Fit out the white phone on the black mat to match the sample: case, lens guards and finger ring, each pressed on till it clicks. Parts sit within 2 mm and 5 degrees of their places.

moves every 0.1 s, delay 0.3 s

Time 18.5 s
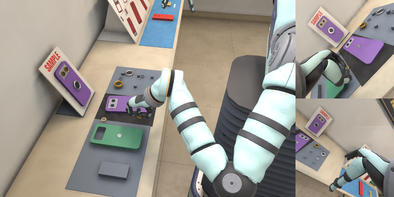C544 R525597461500600500406500535081t513490603i518589604m503589605e572541522 L490656390500600500597500475005t515474591i515450592m505463556e547631318

L469502525
L476503520t500493497m500499498
R502498500 L485505513
L492507508
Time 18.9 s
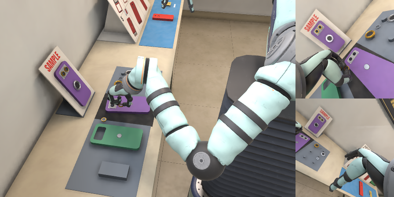C544 R525598461500600500406500535081t513490603i518589604m503589605e572541522 L474656402501600500597499475005t515474591i515450592m505463554e533632332

L497505503
L500503501
L501501500
hold
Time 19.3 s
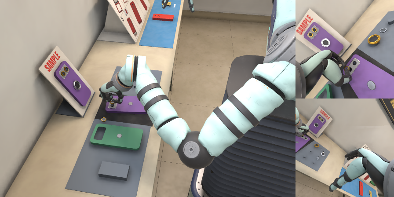C544 R525597461500600500406500535081t513490603i518589604m503589605e572541522 L467659408500600500597500475005t515474591i515450592m505462552e529632340

hold
L501500500507500498500
L500501500513500497500
L500501499513500497500
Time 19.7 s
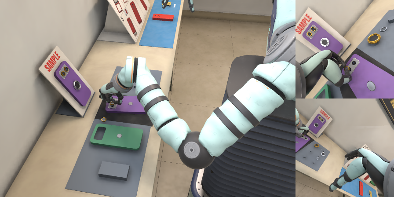C544 R525597461500600500406500535081t513490603i518589604m503589605e572541522 L467660408500600500597500475005t515474591i515450592m505462552e529633340

L500502499511500498500
L501503499506500499500
L501503500
L501503501
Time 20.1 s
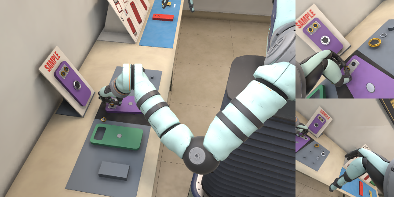C544 R525597461500600500406500535081t513490603i518589604m503589605e572541522 L467661408504599516597500475005t515474591i515450592m505462552e532634337

L501503500
L501502500
L501501500
L501499500
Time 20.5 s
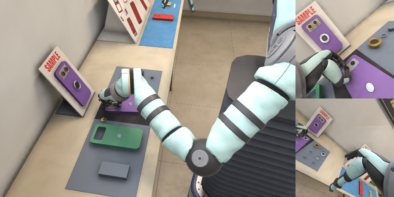C544 R525597461500600500406500535081t513490603i518589604m503589605e572541522 L467662408505598519597500475005t515474591i515450592m505462552e533635336

L501497500
L501496500
hold
L502497500500500500500
hold
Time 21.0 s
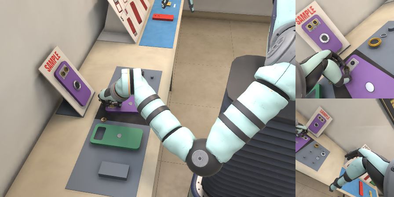C544 R525598461500600500406500535081t513490603i518589604m503589605e572541522 L467662408505598519597500475005t515474591i515450592m505462552e533635336

hold
hold
L501499501t500496499i501504498
L501500501t500499500i500501500
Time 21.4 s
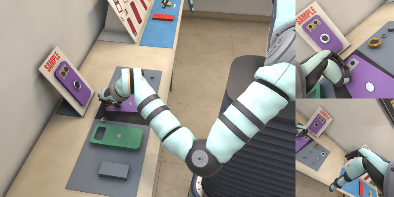C544 R525597461500600500406500535081t513490603i518589604m503589605e572541522 L467662408505598520597500475005t515474591i515450592m505462552e533634336

Lt500501500i500499500
Lt500502500i500498500
Lt500503500i500497500
L501497500t500504500i500496500
L501489499t500504500i499494500m500501504
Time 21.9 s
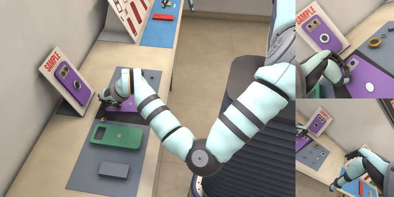C544 R525597461500600500406500535081t513490603i518589604m503589605e572541522 L467662408505598519597500475006t515474591i515450592m505462552e533635336

L500481496499499500500m500502506
L496479486495495500500t500501499i499497499m500500506
L491482476491491501500m500500505
L489493471489489502500m500500505
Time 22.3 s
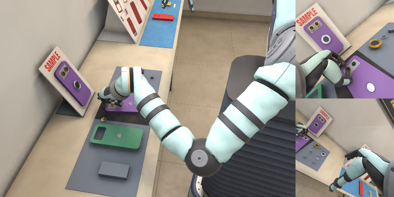C544 R525597461500600500406500535081t513490603i518589604m503589605e572541522 L467660408505598519597500475012t514478591i515445592m505463554e533634336

L491505472489489502500
L495511482491492502500
L498513493494495501500
L500509499
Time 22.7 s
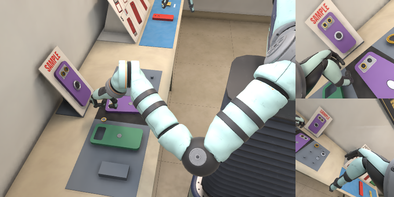C544 R525597461500600500406500535081t513490603i518589604m503589605e572541522 L463656397501600507599499489013t514479590i514443591m505463561e530630334

L501504500
hold
hold
hold
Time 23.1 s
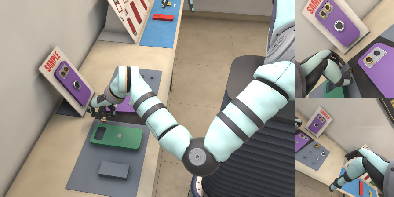C544 R525597461500600500406500535081t513490603i518589604m503589605e572541522 L461661393500600500600500495013t514479590i514443591m505463562e531631334

L502505501
L502512501
L501510501
L501505501
L501502500
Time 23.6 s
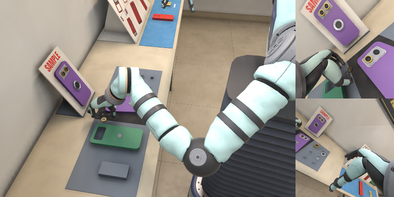C544 R525597461500600500406500535081t513490603i518589604m503589605e572541522 L461662393500600500600500495013t514479590i514443591m505463562e531631334

hold
hold
Li500500502
Lt500498500i500502501
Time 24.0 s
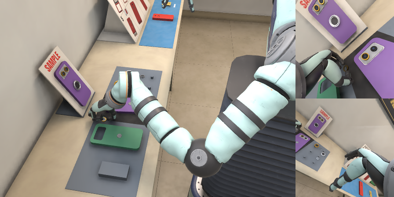C544 R525597461500600500406500535081t513490603i518589604m503589605e572541522 L461666393500600500600500495013t514479590i514443591m505463562e532632335

L502499500t500496500i500504501
L502498500
Lt500496501i500504501
Li500505500
Lt500498500
Lt500498500i501505500
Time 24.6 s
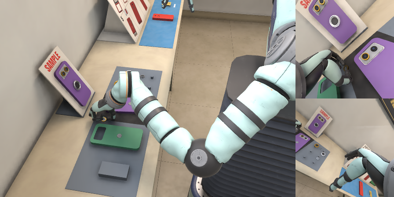C544 R525598461500600500406500535081t513490603i518589604m503589605e572541522 L461665393500600500600500495008t514476590i515446591m505463562e532632334

Lt500501499i500501499
Lt500499498i500503498m500500499
Lt500498498m500500497
Lt501497499i501503499
Lm500500497
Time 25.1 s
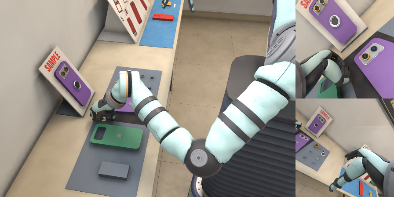C544 R525597461500600500406500535081t513490603i518589604m503589605e572541522 L461665393500600500600500495005t514474591i515449592m505463562e532632334

Lm500500497
Lt500497499i500504499
L501497501
L501491501m500500499
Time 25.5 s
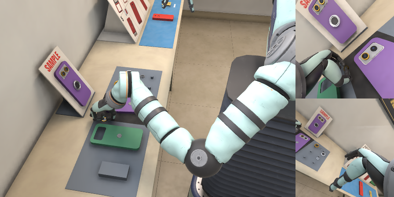C544 R525597461500600500406500535081t513490603i518589604m503589605e572541522 L462665393500600500600500495005t515474590i515449591m506463559e532632334

L501484501
L503477507t500495499i501505498m500500499
L505474515
L509482527t500493498i501506497m500500498
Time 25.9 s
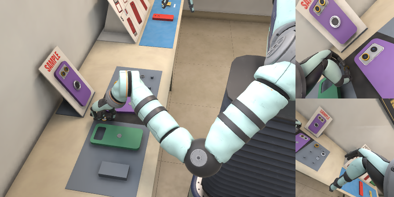C544 R525597461500600500406500535081t513490603i518589604m503589605e572541522 L461664393500600500600500495005t515474590i515450592m506463557e532632334

L511493536
L511500536
L510503530t501493497i501507497m500499498
L507506520
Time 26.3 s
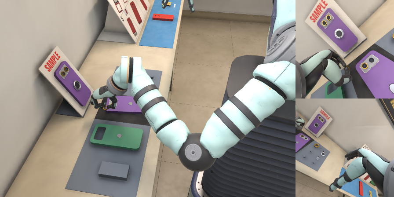C544 R525597461500600500406500535081t513490603i518589604m503589605e572541522 L463655400500600500600500495005t515474591i515450592m506463556e529631339

L505507510
L503505504
L502503501
L501501500
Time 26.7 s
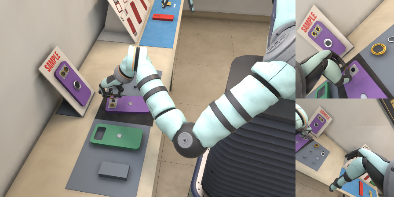C544 R525597461500600500406500535081t513490603i518589604m503589605e572541522 L467657413500600500600500495005t515474591i515450592m506463554e527634349

hold
hold
L500501499500500498500
L499505499501500496500
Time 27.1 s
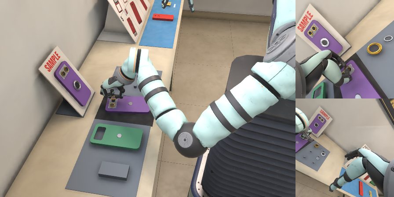C544 R525597461500600500406500535081t513490603i518589604m503589605e572541522 L468660414500600500600500495005t515474591i515450592m506462553e528635349

L499505500
L500503500
L501502500
L501503500
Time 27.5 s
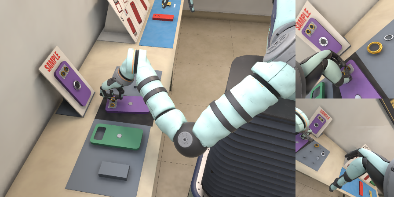C544 R525597461500600500406500535081t513490603i518589604m503589605e572541522 L467661414503600500600497495005t515474591i515450592m506462553e527635350

L501503500
L501501500
L501499500
L501496500
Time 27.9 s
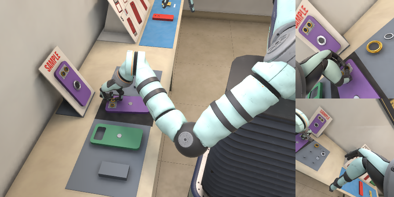C544 R525597461500600500406500535081t513490603i518589604m503589605e572541522 L467662414504600501600497495005t515474591i515450592m506462553e528635350

hold
L501496500
hold
hold
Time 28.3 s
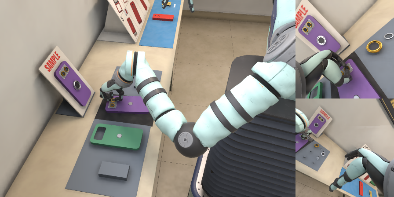C544 R525598461500600500406500535081t513490603i518589604m503589605e572541522 L467662414504600501600496495005t515474591i515450592m506462553e528635350

hold
L501500500t500494497i501505497
L501501500t500498499i500502499
Lt500501500i500499500
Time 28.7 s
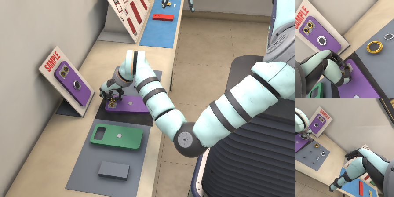C544 R525597461500600500406500535081t513490603i518589604m503589605e572541522 L467662414504600501600496495005t515474591i515450592m506462553e528635350

Lt500502500
Lt500503500i500498500
L501498500t500503500i500497500
L502490501t499506500i499493500m500500501
L502481504500501500500t499510501i499488500m500501505
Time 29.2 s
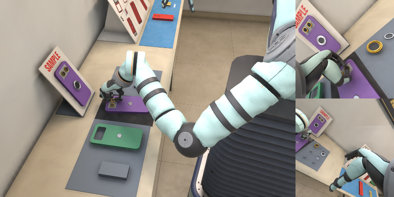C544 R525597461500600500406500535081t513490603i518589604m503589605e572541522 L467662414504600501600496495006t515475591i515450592m506462553e528635350

L505479513500507500500t498509500i498488500m500500505
L508481522500514501500t499506500i499492499m500500505
L509488527501518501500m500500505
L509495528501519501500
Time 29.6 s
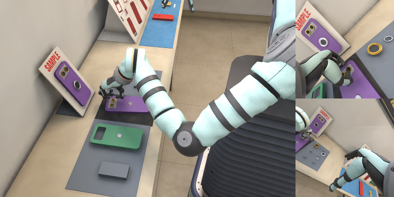C544 R525597461500600500406500535081t513490603i518589604m503589605e572541522 L467659414504600501600496494015t514481591i514443592m506463554e527634351

L509497526501518501500
L509498525501518501500
L508498524501518501500
L508498524501518500500
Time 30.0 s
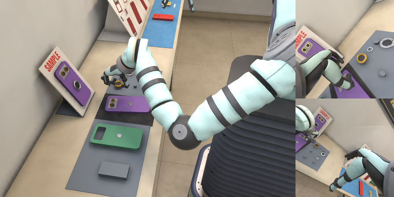C544 R525597461500600500406500535081t513490603i518589604m503589605e572541522 L471654425502600500595498470024t513486591i513435591m506463561e524632354

L508498524500518500500
L509498525501518501500
L509499525501518501500
L509499526501518501500
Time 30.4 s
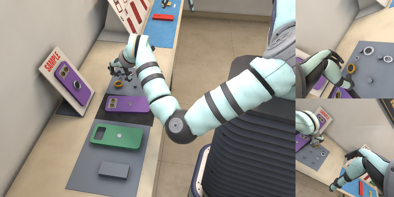C544 R525597461500600500406500535081t513490603i518589604m503589605e572541522 L474654436502600500583499445025t513486591i513435591m506463562e522631358

L509502527501518501500
L509506526500517501500
L506510517500512500500
L503511507501506500500
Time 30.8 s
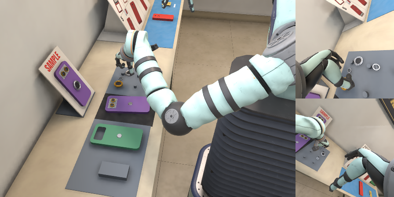C544 R525597461500600500406500535081t513490603i518589604m503589605e572541522 L478654448500600500565500424025t513486591i513435591m506463562e520629364

L502508502
L501504500
L501501499
hold
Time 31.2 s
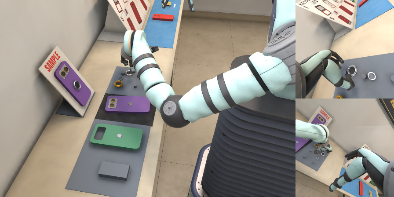C544 R525597461500600500406500535081t513490603i518589604m503589605e572541522 L480659456500600500549500413025t513486591i513435591m506463562e520629369

hold
L501498500
hold
L501503500
L501510500
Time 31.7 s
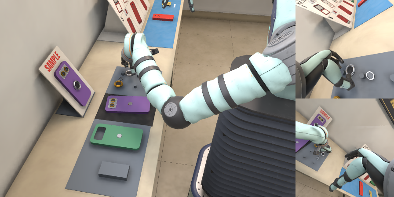C544 R525597461500600500406500535081t513490603i518589604m503589605e572541522 L480660456500600500549500413025t513486591i513435591m506463562e520630369

L502512500
L502509500
L501505500
hold
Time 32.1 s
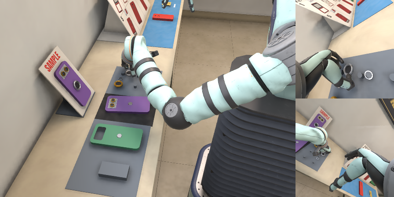C544 R525597461500600500406500535081t513490603i518589604m503589605e572541522 L480663456500600500549500413025t513486591i513435591m506463562e521631369

hold
hold
L501499500t500497500i500502501
L501498500t501495500i501505501
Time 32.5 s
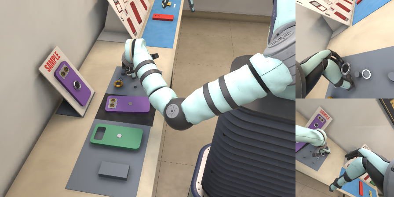C544 R525597461500600500406500535081t513490603i518589604m503589605e572541522 L480665456500600500549500413025t513486591i513435591m506463562e522632369

hold
Li501505500
Li500505500
Lt500503500i500501500
Lt499500499i500503499
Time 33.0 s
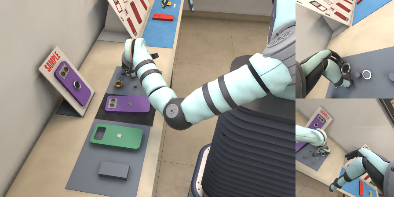C544 R525598461500600500406500535081t513490603i518589604m503589605e572541522 L480665456500600500549500413018t514482591i514439592m506463562e522632369

Lt499498499m500500498
Lt500496499i501505498m500500497
hold
Lt501496499m500500497
L501497500i501506499
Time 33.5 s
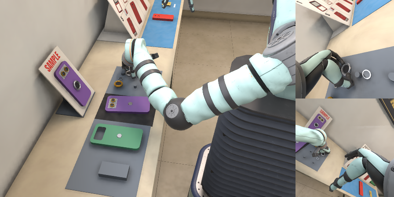C544 R525597461500600500406500535081t513490603i518589604m503589605e572541522 L480665456500600500549500413018t513483590i514442591m506463562e522632369

L501491500t501495498i501507498m500500497
L501484498t500494498i501508498
L502477492
L502473484t500492498i501509497m500500498
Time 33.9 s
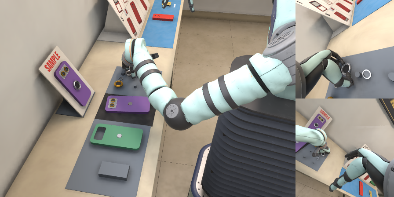C544 R525597461500600500406500535081t513490603i518589604m503589605e572541522 L480665456500600500549500413018t514482591i514442591m506463558e522631369

L502480470
L503491457
L504498450t500492497i502509496m500499498
L505500449
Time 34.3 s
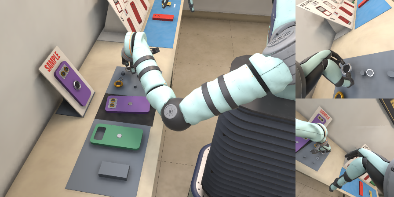C544 R525597461500600500406500535081t513490603i518589604m503589605e572541522 L480656452500600500549501413017t514482591i514442592m506463556e520629365

L505501450
L504501453
L503501460
L503503467
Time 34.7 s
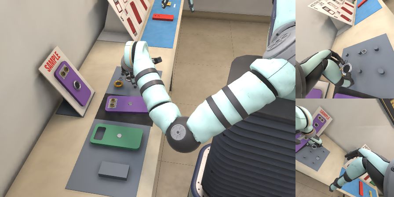C544 R525597461500600500406500535081t513490603i518589604m503589605e572541522 L482655432499600501549501413018t514482592i515442592m506462553e523629347

L502505477
L502505487e508503493
L502505494
L501503499
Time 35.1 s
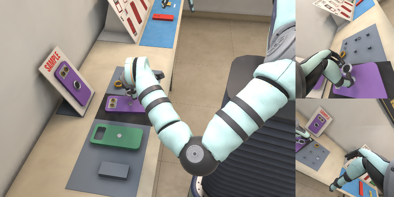C544 R525597461500600500406500535081t513490603i518589604m503589605e572541522 L483656414500600501549501413018t514482591i515442592m506462553e530626331

L501501500
hold
hold
hold
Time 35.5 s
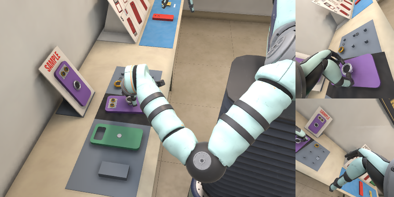C544 R525597461500600500406500535081t513490603i518589604m503589605e572541522 L483659410500600500549500413018t514482592i515442592m506462553e532627329

L501503500503500497500
L500507500506500494500
L500507500504500495500
L501505500
L501503501
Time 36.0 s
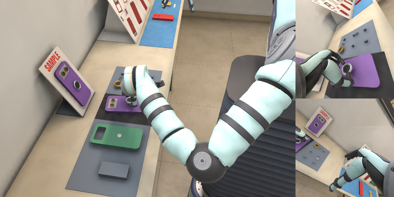C544 R525597461500600500406500535081t513490603i518589604m503589605e572541522 L483660410502600502549501413018t514482592i515442592m506462553e533628328

L501503500
hold
hold
L501499500
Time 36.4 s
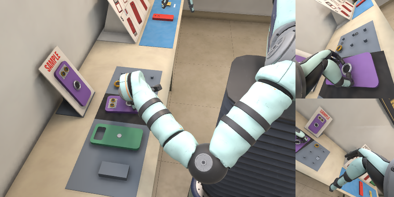C544 R525597461500600500406500535081t513490603i518589604m503589605e572541522 L483662410507600506549502413018t514482591i515442592m506462553e533629329

L501496500
hold
L502496501
L502496501
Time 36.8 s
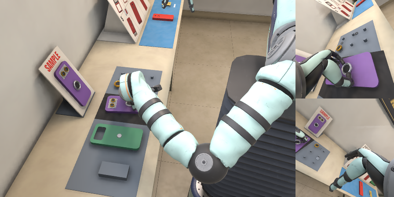C544 R525598461500600500406500535081t513490603i518589604m503589605e572541522 L483663410507600506549502413018t514482591i515442592m506462553e534629329

hold
hold
hold
L501499500t500496498i500505498
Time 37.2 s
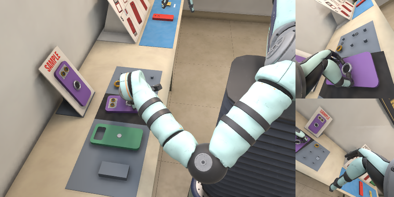C544 R525597461500600500406500535081t513490603i518589604m503589605e572541522 L483662410507600506549502413018t514482591i515442592m506462553e533629329

L501500500t499500500i500501500
Lt500501500i500499500
Lt500502500i500498500
Lt500503500i500497500
L501497500t500504500i500497500
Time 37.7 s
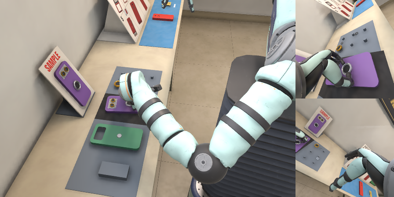C544 R525597461500600500406500535081t513490603i518589604m503589605e572541522 L483662410507600506549502413018t514482591i514442592m506462553e533629329

L501490500t498508500i499491500m500501503
L502480500t499512506i499487505m500500505
L504468498t499509504m500500505
L507459495499500501500m500500505
L514455489498500502500m500501504e495477485
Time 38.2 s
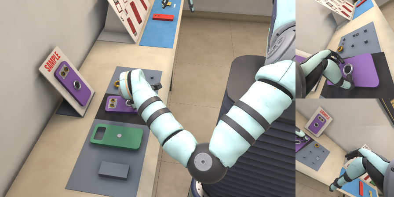C544 R525597461500600500406500535081t513490603i518589604m503589605e572541522 L483660410507600505549501413027t513489592i514435592m506463554e533628328

L521455484497500503500m500501504
L525457480497500504500
L525462479497500503500i499500500
L516477487
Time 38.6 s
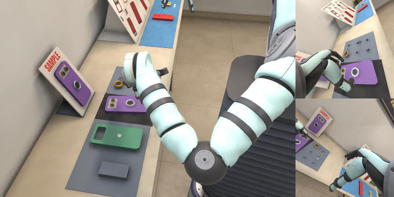C544 R525598461500600500406500535081t513490603i518589604m503589605e572541522 L487642406504600504549501413039t513496596i513426597m506463560e530619323

L506492496
hold
hold
hold
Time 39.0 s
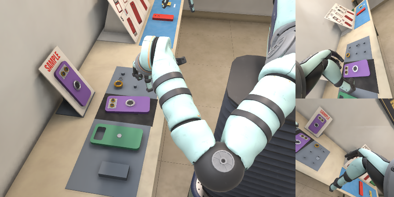C544 R525597460500600500406500535081t513490603i518589604m503589605e572541522 L495630399499600500550501413039t513496595i513426597m506463562e532607313

hold
hold
L502498501
hold
